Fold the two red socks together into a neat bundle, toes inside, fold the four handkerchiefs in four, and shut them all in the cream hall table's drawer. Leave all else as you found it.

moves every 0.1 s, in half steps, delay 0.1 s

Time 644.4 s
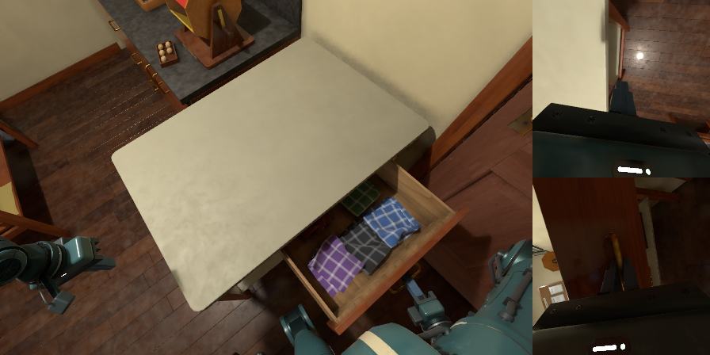C564 R578698268482548586533585460010e592608259 L399638268515598508413517454000e366590192

R464500548
R464500548
R464500548
R464500548
R464500548
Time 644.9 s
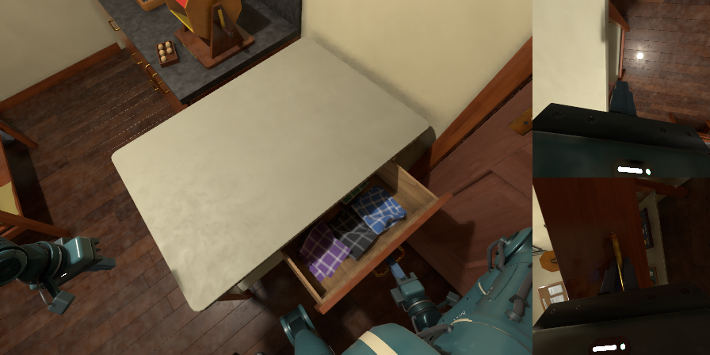C564 R570698279482548586533585460010e591605263 L399638268515598508413517454000e366590192

R464500548
R464500548
R464500548
R462500549
R464500548
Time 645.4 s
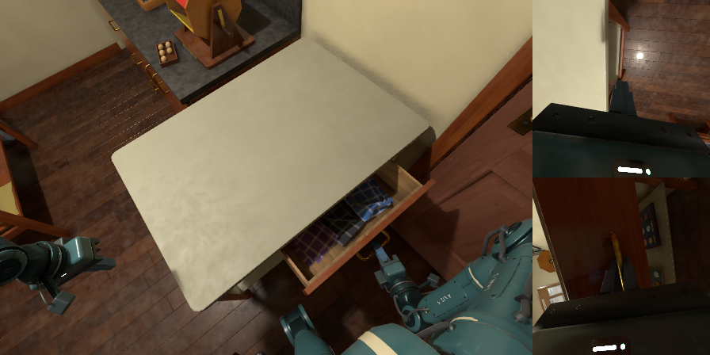C564 R562697290482547586533586460010e590603266 L398638268515598508413517454000e366590192

R466500547
R467500546
R469500545
R469500542
R471500541
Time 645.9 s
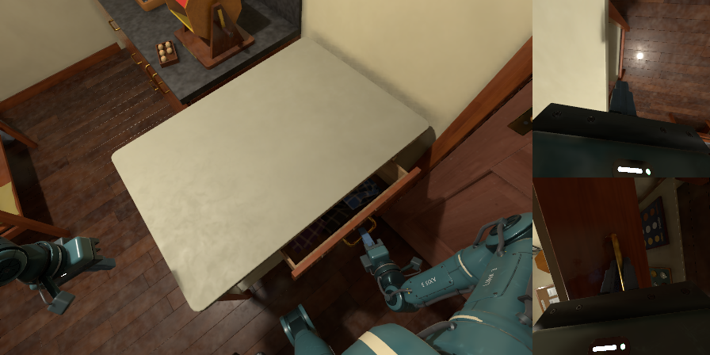C564 R554697300482547586532586460010e589603269 L398638268515598508413517454000e366590192

R472500539
R474500535
R477500533
R481500528
R483500524
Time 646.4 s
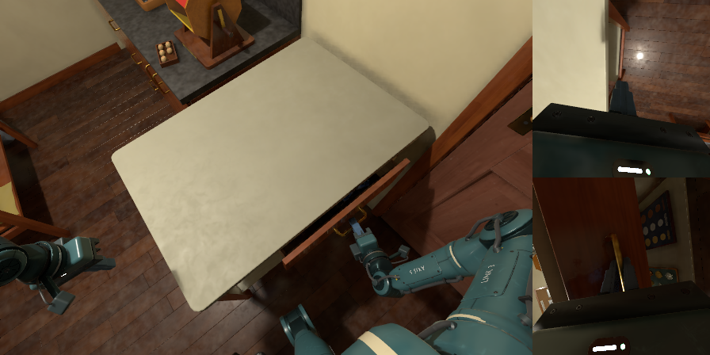C564 R548697308482547586532586460010e587603270 L398638268515598508413517454000e366590192

R488500520501498502500
R491500515
hold
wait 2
R493500511
R491500515
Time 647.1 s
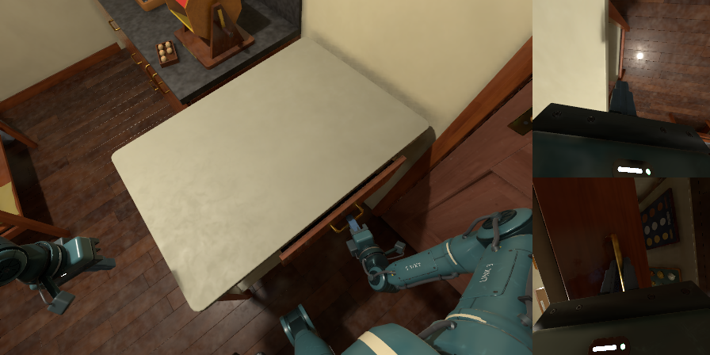C564 R547697310482547586532586460010e586604271 L398638268515598508413517454000e366590192

R489500516
R488500517
R488500517
R488500517
R489500516
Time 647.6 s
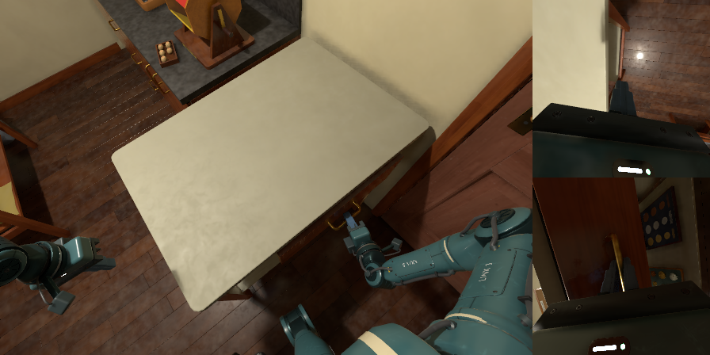C564 R545697312482547586532586460010e586604271 L398638268515598508413517454000e366590192

R489500516
R489500516
R488500517
R488500517
R488500517
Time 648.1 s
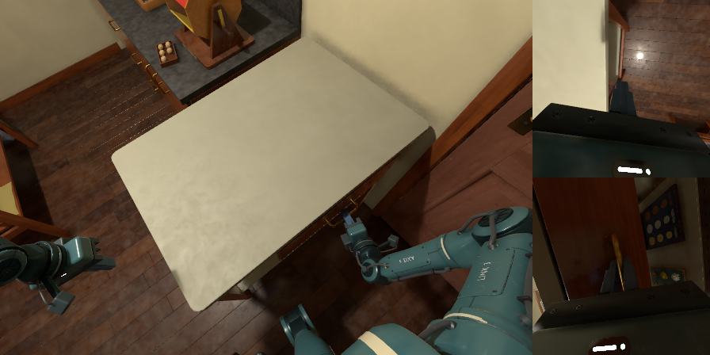C564 R543697315482547586532586460010e585604272 L398638268515598508413517454000e366590192

R489500516
R489500516
R489500516
R488500517
R488500517
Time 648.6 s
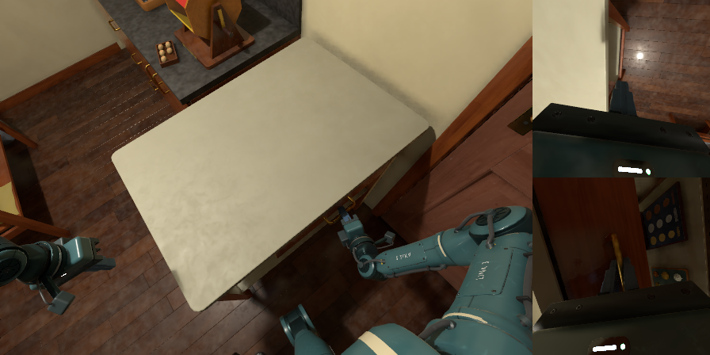C564 R541697317482547586532586460010e585605272 L398638268515598508413517454000e366590192

R488500517
R488500517
R486500521
R500502500500500500500
hold
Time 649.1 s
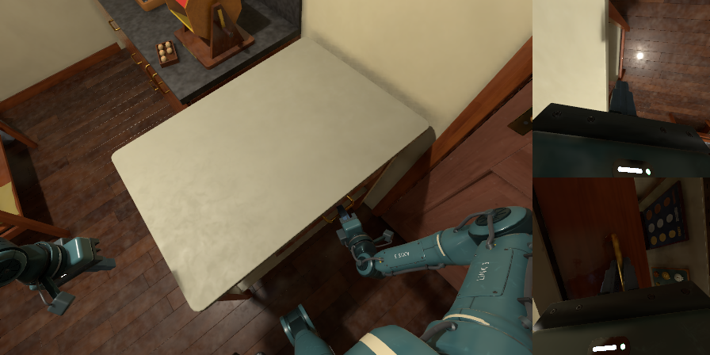C564 R540697318482547586532585460010e584605272 L399638268515598508413517454000e366590192

hold
hold
hold
R498502501500500500518
hold
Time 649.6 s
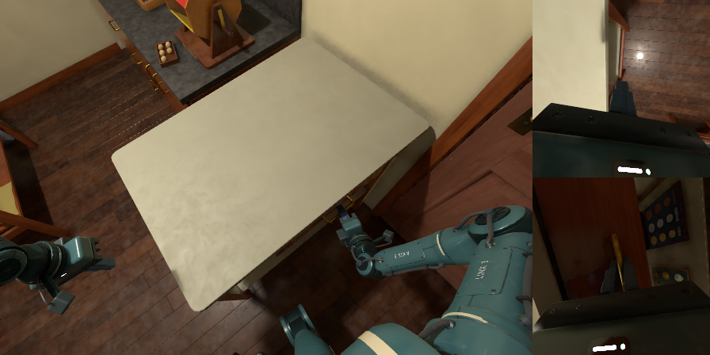C564 R540697318482547586532586460011e584605272 L398638268515598508413517453000e366590192

hold
hold
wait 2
R501496494 L500500500500500500512
R501494489 L500500500500500500522
R504490482
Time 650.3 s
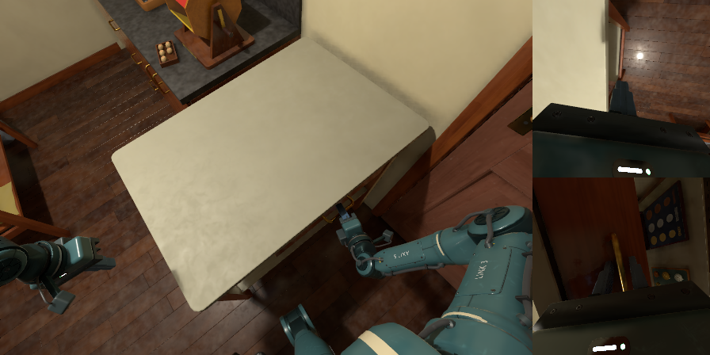C564 R540697317482547586532586460028e584605272 L398638268515598508413517454000e366590192

R506486475 L500500500500500500522
R508482468
R509480463500500500510 L500500500500500500514
R515480458
R521478456500500500521 L500500500500500500510
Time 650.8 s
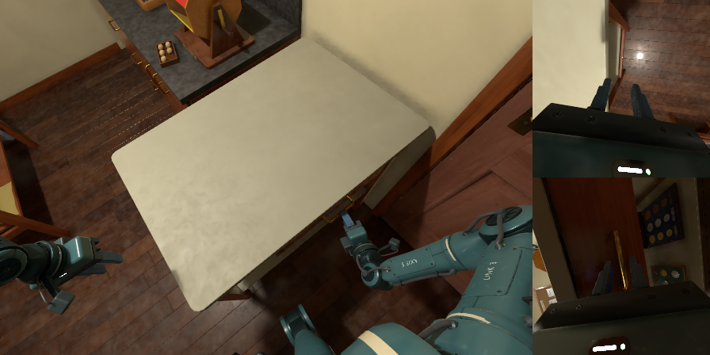C564 R542693310482548586532585459030e587602271 L398638268515598508413517454040e366590192

R527478456
R530478457500500500513 L500500500500500500510
R529478459
R527478464501500502511 L500500500500500500511
R522482470
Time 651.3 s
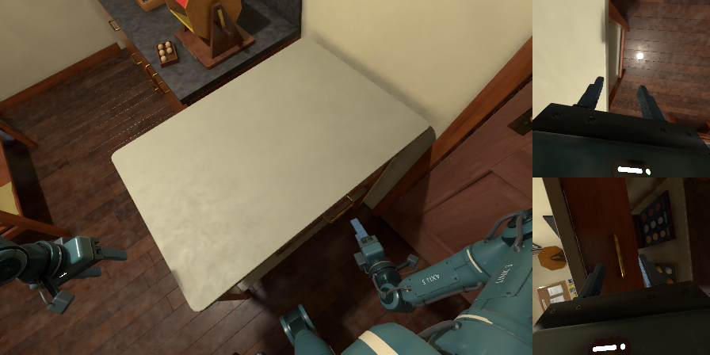C564 R549687298483548586532585459060e591596269 L398638268515598508413517454060e366590192

R518486478
R509492488
hold
R500500500
hold
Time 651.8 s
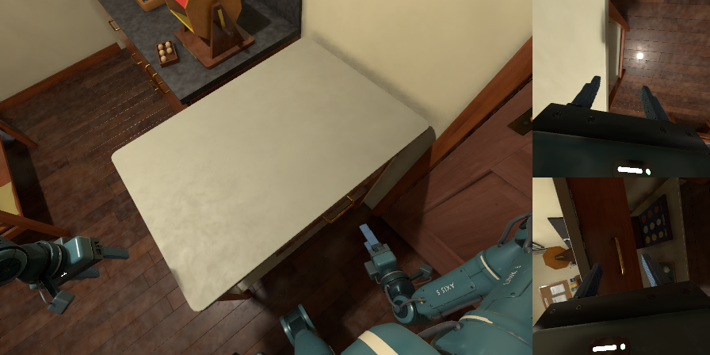C564 R553684293482547586532586459070e593593269 L398638268515598508413517454070e366590192

hold
hold
hold
hold
hold
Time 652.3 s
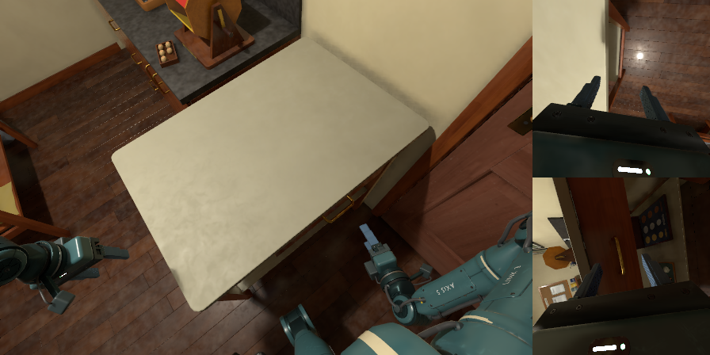C564 R553684293482547586532586460070e593593269 L398638268515598508413517454070e366590192

hold
hold
hold
hold
hold
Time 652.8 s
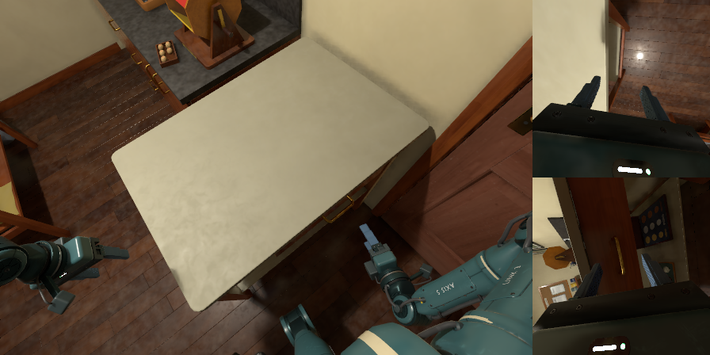C564 R553684293482547586532586460070e593593269 L398638268515598508413517454070e366590192

done
